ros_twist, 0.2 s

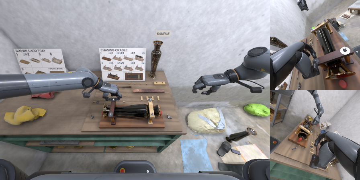R 462 -352 221, 5 23 -97, 17 96 24, 17, tips 17 23 107, 26 70 109, 6 44 75, -13 40 66. L 474 134 142, -1 0 -100, -25 97 0, 7, tips 17 -29 108, 25 -61 109, 6 -44 65, -13 -41 59. Base. Head 0 47. Camera 130 0 601, 68 0 -73, 0 -100 0

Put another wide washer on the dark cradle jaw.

right_twist: {linear: {x: 0.000, y: 0.000, z: 0.000}, angular: {x: 0.00, y: 0.00, z: 0.00}}
right_gripper: {position: 0.017}
right_thumb: {thumb_x: 0.000, thumb_y: 0.000, thumb_z: 0.000}
right_index: {index_x: 0.000, index_y: 0.000, index_z: 0.000}
right_middle: {middle_x: 0.000, middle_y: 0.000, middle_z: 0.000}
right_ring: {ring_x: 0.000, ring_y: 0.000, ring_z: 0.000}
left_twist: {linear: {x: 0.000, y: 0.000, z: 0.005}, angular: {x: 0.00, y: 0.00, z: 0.00}}
left_gripper: {position: 0.006}
left_thumb: {thumb_x: -0.004, thumb_y: 0.015, thumb_z: 0.006}
left_index: {index_x: 0.000, index_y: -0.023, index_z: 0.010}
left_middle: {middle_x: 0.000, middle_y: 0.000, middle_z: 0.000}
left_ring: {ring_x: -0.001, ring_y: -0.005, ring_z: -0.002}
cmd_vel: {linear: {x: 0.000, y: 0.000}, angular: {z: 0.00}}
head: {pan: 0.00, tilt: 0.00}
